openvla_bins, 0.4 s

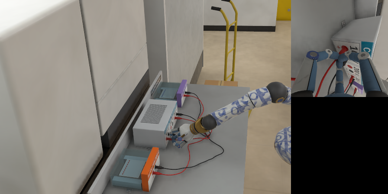R 138 218 1848, -65 40 64, -16 -90 40, 0, tips 0 -9 133, 3 3 128, -10 6 133. Base. Camera 1109, -7 -88 -47

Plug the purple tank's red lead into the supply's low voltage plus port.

122 127 130 128 128 128 34 128 128 128 128 128 128 128 128 128 128 128 128
